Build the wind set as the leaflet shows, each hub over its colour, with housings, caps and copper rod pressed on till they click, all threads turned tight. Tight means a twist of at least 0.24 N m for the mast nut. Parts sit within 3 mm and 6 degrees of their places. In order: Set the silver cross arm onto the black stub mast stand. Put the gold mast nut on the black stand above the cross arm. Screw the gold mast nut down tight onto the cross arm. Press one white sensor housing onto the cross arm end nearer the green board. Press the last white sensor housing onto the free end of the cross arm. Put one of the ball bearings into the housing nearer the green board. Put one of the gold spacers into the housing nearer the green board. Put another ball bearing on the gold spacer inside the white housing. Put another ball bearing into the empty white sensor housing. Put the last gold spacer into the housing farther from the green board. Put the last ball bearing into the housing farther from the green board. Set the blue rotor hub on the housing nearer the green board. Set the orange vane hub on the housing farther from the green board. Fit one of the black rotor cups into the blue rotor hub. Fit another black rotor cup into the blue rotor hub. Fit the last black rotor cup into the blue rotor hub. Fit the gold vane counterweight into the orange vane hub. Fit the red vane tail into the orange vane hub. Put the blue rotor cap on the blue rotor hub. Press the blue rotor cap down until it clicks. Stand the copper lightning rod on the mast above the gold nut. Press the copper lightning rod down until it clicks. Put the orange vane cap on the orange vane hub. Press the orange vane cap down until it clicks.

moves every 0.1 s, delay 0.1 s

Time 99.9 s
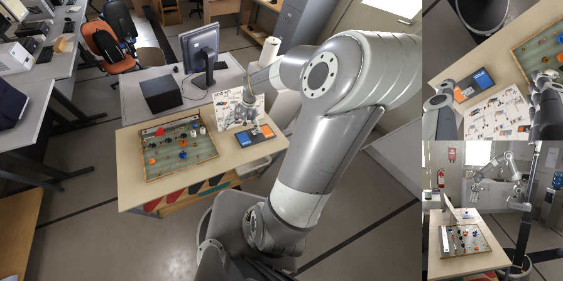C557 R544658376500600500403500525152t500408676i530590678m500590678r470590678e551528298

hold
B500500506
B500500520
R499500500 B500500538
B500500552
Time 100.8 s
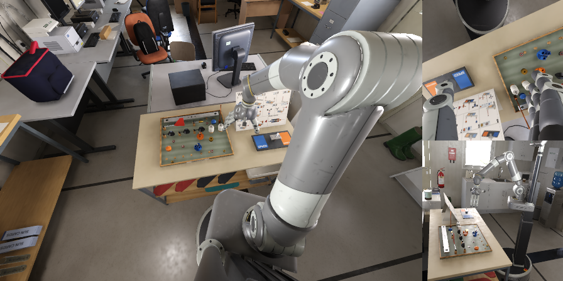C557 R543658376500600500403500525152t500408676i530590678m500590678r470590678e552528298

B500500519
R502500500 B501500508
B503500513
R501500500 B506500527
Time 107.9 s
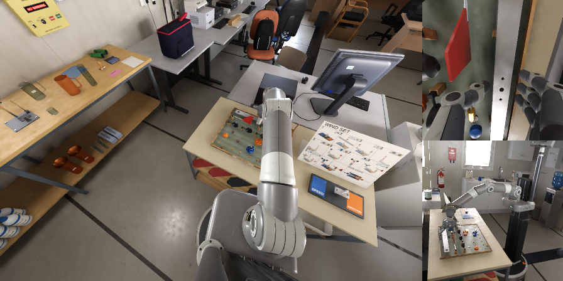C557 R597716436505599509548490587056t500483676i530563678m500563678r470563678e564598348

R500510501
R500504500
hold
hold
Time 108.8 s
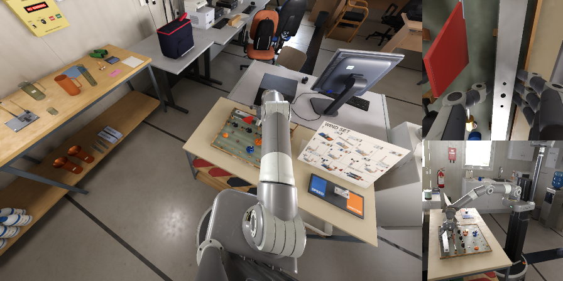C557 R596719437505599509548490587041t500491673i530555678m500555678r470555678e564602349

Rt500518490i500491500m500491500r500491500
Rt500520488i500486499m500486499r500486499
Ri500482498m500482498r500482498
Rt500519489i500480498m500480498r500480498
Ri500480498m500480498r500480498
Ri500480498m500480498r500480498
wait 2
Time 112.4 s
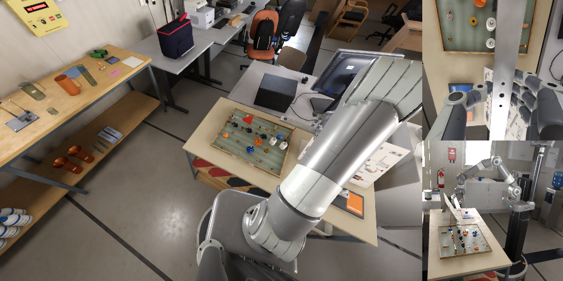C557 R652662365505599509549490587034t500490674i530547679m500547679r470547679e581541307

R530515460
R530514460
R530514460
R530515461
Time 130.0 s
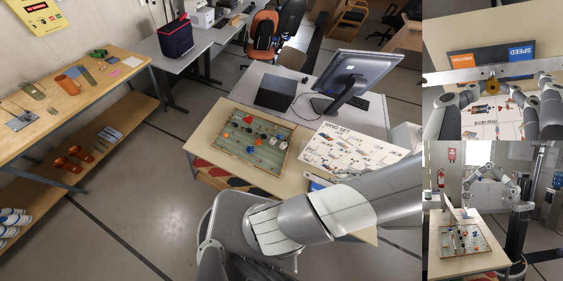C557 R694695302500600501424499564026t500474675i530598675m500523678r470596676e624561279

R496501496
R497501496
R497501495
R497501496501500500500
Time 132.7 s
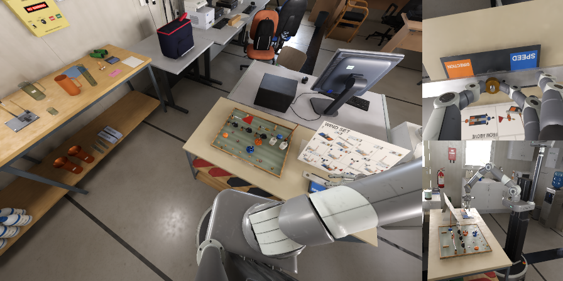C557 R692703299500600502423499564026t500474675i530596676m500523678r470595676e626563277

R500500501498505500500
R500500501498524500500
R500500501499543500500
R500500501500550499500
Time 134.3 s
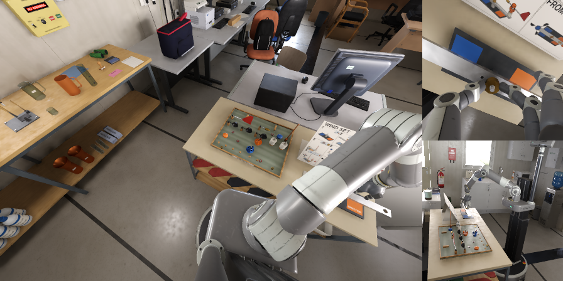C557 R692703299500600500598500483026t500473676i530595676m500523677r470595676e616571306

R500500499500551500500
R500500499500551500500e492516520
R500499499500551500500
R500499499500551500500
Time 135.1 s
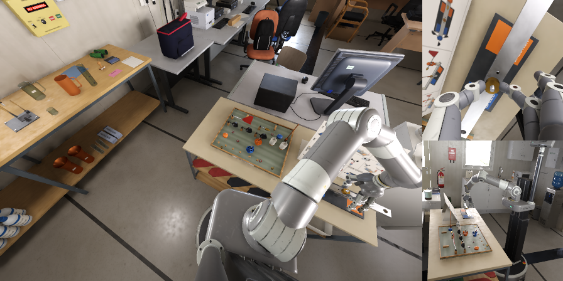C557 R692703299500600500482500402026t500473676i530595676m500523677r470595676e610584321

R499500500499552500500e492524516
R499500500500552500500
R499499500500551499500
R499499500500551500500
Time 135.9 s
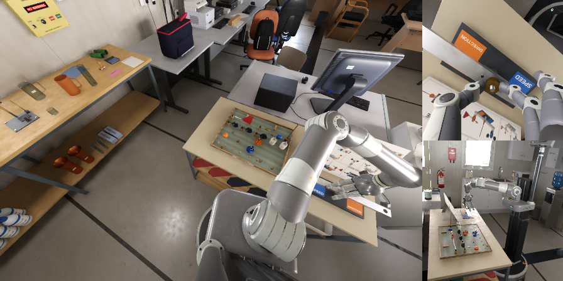C557 R692703299500600500400500495026t500474676i530595676m500523678r470595676e604600331

Rt500513496m500480493
R500499500500500500500t500506498m500490497
Rt500499500m500500501
Rt500498500m500501500
Rt500497500m500502500
Rt500496500m500503499
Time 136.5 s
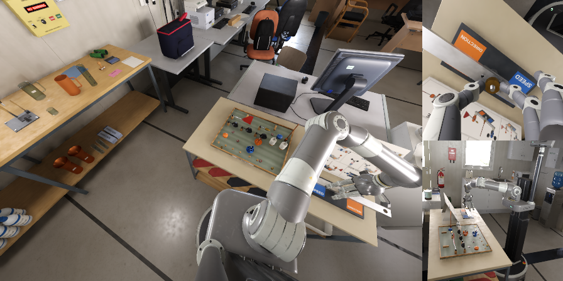C557 R692703299500600500400500494030t500472676i530595676m500525679r470595676e605600331

Rt500495500i500510495m500506499r500510495
Rt500497500i500517491r500517491
Rt500498500i500517491r500517490
Ri500516489r500516489
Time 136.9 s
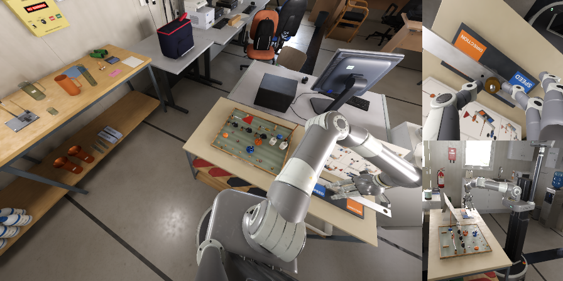C557 R692703299500600500400500494040t500467676i530606671m500530678r470607670e605600331

Ri500514490m500500501r500514489
Ri500511491r500511492
Ri500507494r500507495
R500500500500486500500
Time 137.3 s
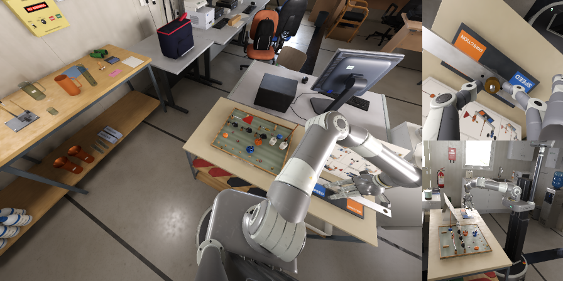C557 R692703299500600500400500494041t500467676i530622659m500531678r470623658e605600331

R500500500500464500500i500502498r500501499
R500500499500451500500e504484493
R500500499500448500500
R500500500500448500500r500502498
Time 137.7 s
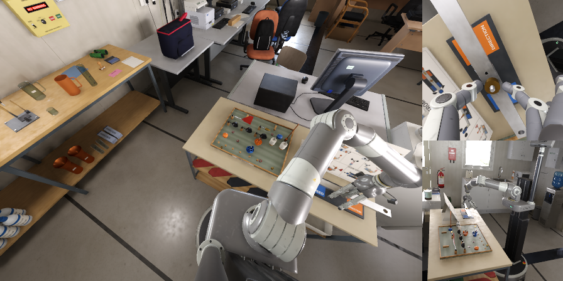C557 R692703299500600500418500442041t500467676i530624657m500531678r470623659e606595329

R501499500500447500500
R500499500500447500500
R500499500500448500500
R500500500500448500500
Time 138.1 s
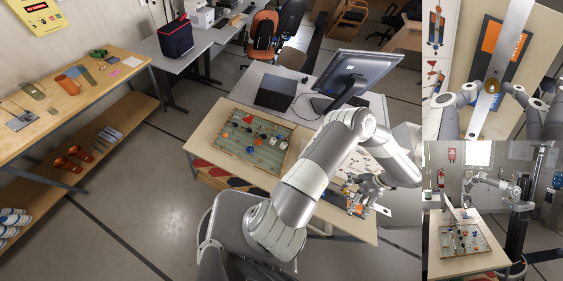C557 R692703299500600500486500401041t500467676i530625657m500531678r470623659e609586323

R501500500500448500500r500503497
R500499500500448501500
R500499500500447501500
R500500501500448500500e506486484
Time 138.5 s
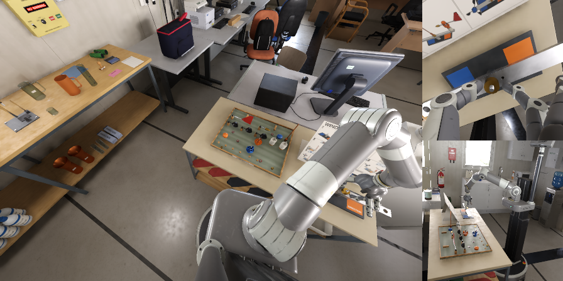C557 R692703299500600500562500422041t500467676i530625657m500531678r470623659e612578316

R500500501500448500500
R500500501500448500500
R500499500500448500500
R500499500500448500500
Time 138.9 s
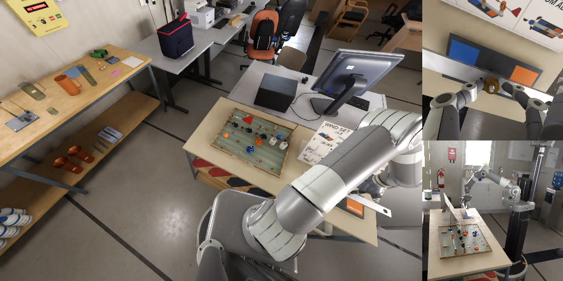C557 R693703300500600500600500491041t500467676i530625657m500531678r470622659e616572307

R499500500500448500500
R499500500500448501500
R499500500500448501500e506494483
R500499500500448500500
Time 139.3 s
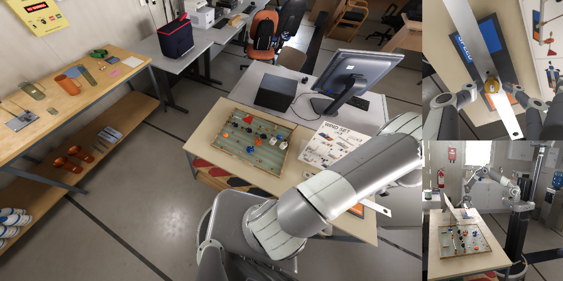C557 R692703300500600500575500566041t500467676i530625657m500531678r470622659e619567298

R499500500500448500500
R499500500500448500500
R500500499500448500500
R499500499500448500500
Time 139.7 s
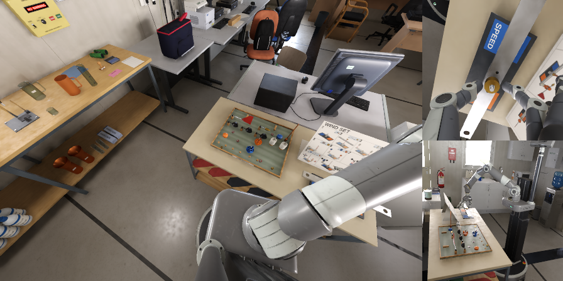C557 R692703300500600500504500600041t500467676i530625657m500531678r470622659e622565290

R499500500500448500500
R500500500500448501500
R500500500500448501500
R500500499500448500500
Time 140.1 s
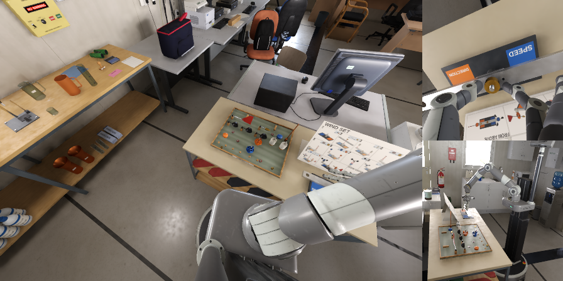C557 R692703300500600500431500572041t500467676i530625657m500531678r470622659e625564280

R500499499500448500500
R500499500500462500500e503500489
R500500500500484500500
hold
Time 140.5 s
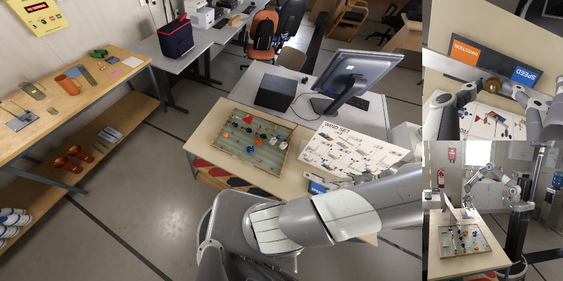C557 R692703299500600499401500516041t500467676i530625657m500531678r470622659e627564273

hold
Rt500501500m500498500r500502498
R499501501501500500500t500505500m500494500
hold
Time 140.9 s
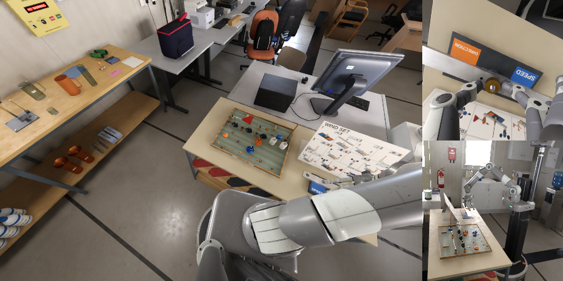C557 R692703299500600500401500515040t500467676i530625657m500530678r470622659e627564273

Rt500505500m500494500
R499500500t500501500m500494500
Rt500501499m500498499
Rt500505498i500498502m500494497r500502498
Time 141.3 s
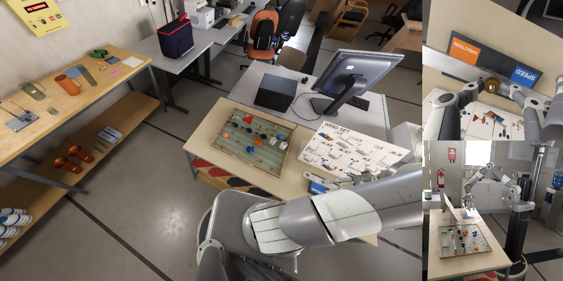C557 R692703300500600500401500515031t500470676i530625657m500524679r470621660e627564273

Rt500509497i500494505m500490496r500498502
R500500500500504500500t500511497i500493506m500487496r500494505
R500499501500523500500i500492506r500492506
R500499501500542500500i500492506r500491506
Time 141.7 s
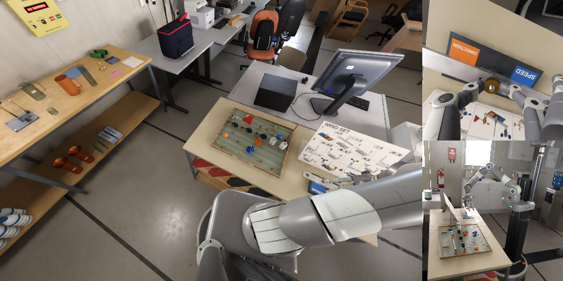C557 R692703300500600500403500522029t500471676i530619661m500524678r470618663e627564273

R500500501500551500500t500509498i500492506r500493505
R499499501500552500500i500492505r500492505
R499499501500553500500i500492505r500492505
R500500501500553501500i500492505
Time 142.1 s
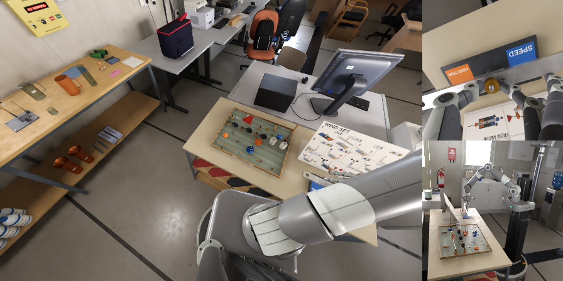C557 R692703300500600500446500584029t500471676i530609668m500523678r470608670e625564280

R500500500500552501500i500492505r500495503e493504523
R499500500500552500500i500492505r500496502
R499500501500552500500i500492504
R499500501500552500500
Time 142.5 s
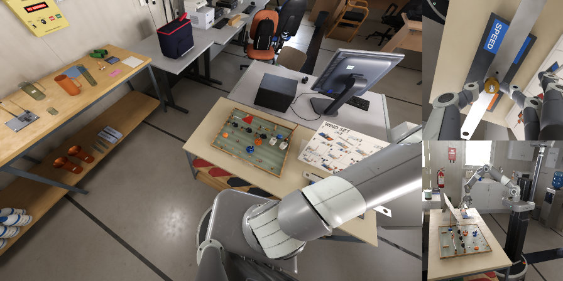C557 R692703300500600500523500597029t500471676i530600674m500523678r470601674e622565289

R499499500500553500500r500497501
R499499500500553500500i500498501
R499500501500552501500
R500500501500552501500t500509497r500497501
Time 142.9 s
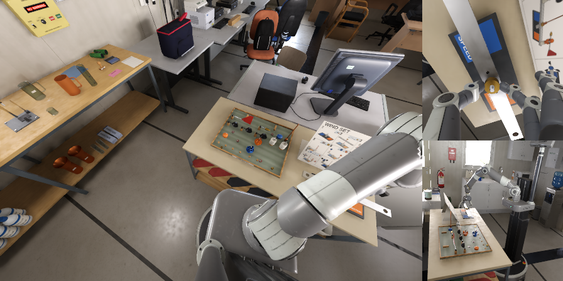C557 R692703300500600500587500550029t500472676i530596676m500524678r470597675e619567298

R499499501500552500500
R499499501500552500500
R499500500500553500500e491514523
R499500499500553501500
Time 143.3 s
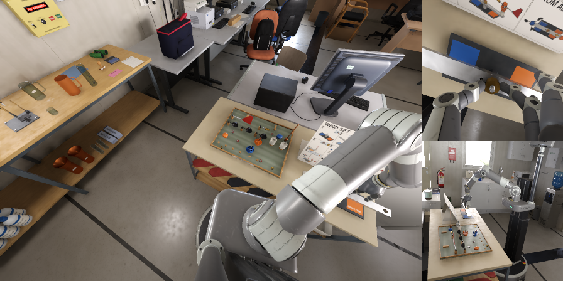C557 R692703300500600501596500472028t500473675i530595676m500524678r470595676e616571307

R499500499500552501500
R499500499500552500500
R498500499499552500500
R498500499500553500500
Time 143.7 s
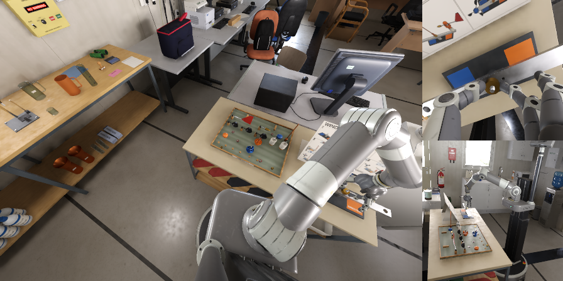C557 R692703300500600501546500411028t500473675i530595676m500524678r470595676e612578316

R499500500500553500500
R499500500500552501500
R499500500500552501500e492522516
R498500500500552500500
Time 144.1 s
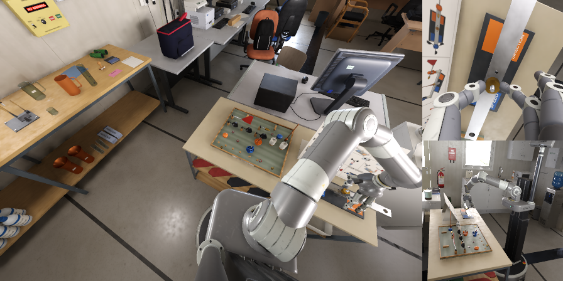C557 R692703299500600500467500406027t500474675i530595676m500524678r470595676e609586323

R498500501500552500500
R499500500500553500500
R499500500500553500500
R499499500500549500500
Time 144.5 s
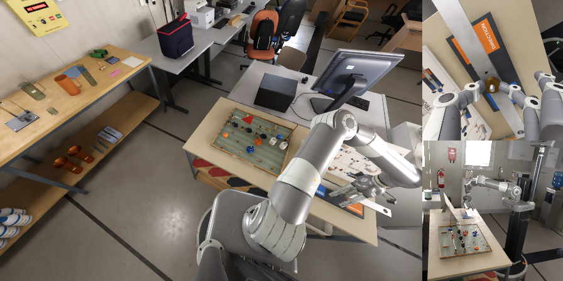C557 R692703300500600501409500459027t500473675i530595676m500523678r470595676e606595329

R499499500500530500500
R500500500500510500500
hold
hold
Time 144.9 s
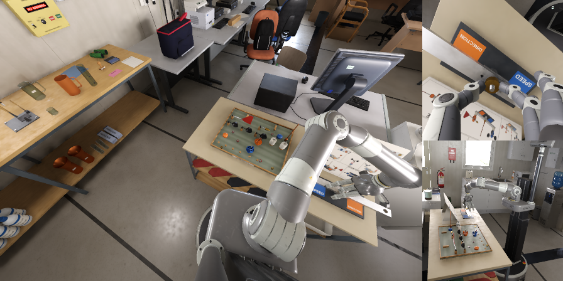C557 R692703300500600501400500495027t500473675i530595676m500523678r470595676e604600331

Rt500504499m500494498
Rt500501500m500499500
Rt500498500m500501500
Rt500497500m500503500
Rt500496500m500504500
Rt500495500i500508496m500507500r500508496
Rt500497500i500517491m500505500r500517491
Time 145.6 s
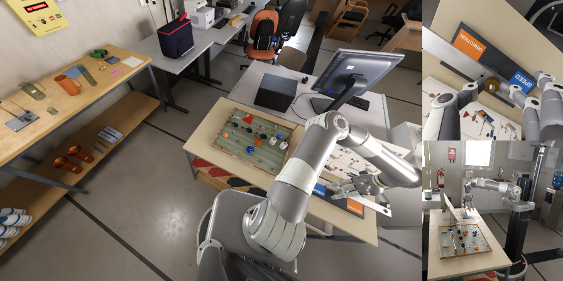C557 R692703300500600501400500494033t500470676i530595676m500526678r470595676e604600331

Ri500517490r500517491
Ri500516489r500516489
Ri500513490r500514489
Ri500511491r500511491
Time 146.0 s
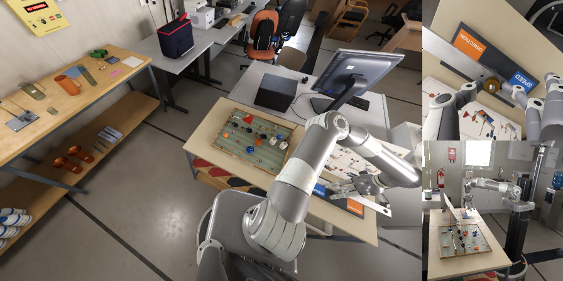C557 R692703300500600501400500494040t500467676i530612667m500530678r470613667e604600331

Ri500508494r500508494
R500500500500488500500
R500500500500467500500e502489496
R500499500500452500500
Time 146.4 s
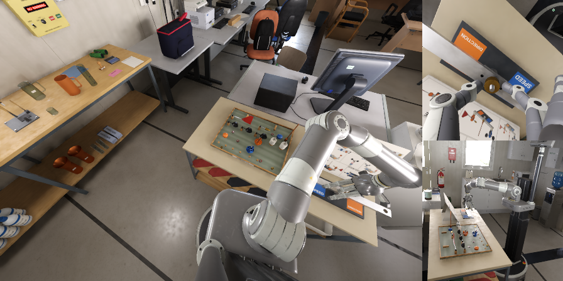C557 R692703300500600500401500487040t500467676i530625657m500531678r470625657e605599331

R500499499500448500500
R500499499500447500500
R500500499500447500500
R501500501500448500500
